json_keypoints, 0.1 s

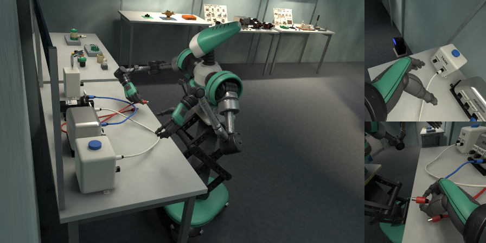R 379 -144 76, -63 19 -76, 28 96 1, 7, tips 15 32 124, 16 62 125, 6 45 63, -10 43 56, -22 42 51. L 480 373 227, 67 -42 -61, -33 -91 26, 96, tips 15 12 123, 21 -106 124, 4 -106 125, -13 -107 122, -28 -104 102. Base. Camera 976 1514 918, -42 -78 -47, -90 40 13
{"right": {"points": [454.6, -165.9, 166.8, 375.7, -156.6, 75.9, 383.2, -130.8, 76.0], "thumb": [15.1, 31.8, 123.6], "index": [16.2, 62.5, 125.2], "middle": [6.2, 44.6, 62.6], "ring": [-10.0, 43.4, 55.7], "little": [-21.9, 41.8, 50.9]}, "left": {"points": [399.1, 422.7, 299.5, 461.1, 319.9, 241.7, 499.0, 425.2, 211.3], "thumb": [15.1, 12.0, 123.1], "index": [21.1, -105.7, 124.2], "middle": [4.0, -106.2, 125.3], "ring": [-12.6, -106.9, 121.5], "little": [-28.1, -104.4, 102.2]}, "base": [0.0, 0.0, 0.000]}

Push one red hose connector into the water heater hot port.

{"right": {"points": [455.4, -169.2, 168.5, 377.5, -155.4, 77.7, 383.6, -136.4, 77.6], "thumb": [16.1, 45.8, 119.1], "index": [17.7, 48.0, 119.7], "middle": [6.1, 43.9, 63.3], "ring": [-10.2, 43.7, 55.5], "little": [-21.2, 41.0, 51.6]}, "left": {"points": [398.9, 422.6, 299.7, 460.9, 319.8, 241.9, 498.8, 425.1, 211.6]}, "base": [0.0, -0.2, 0.000]}
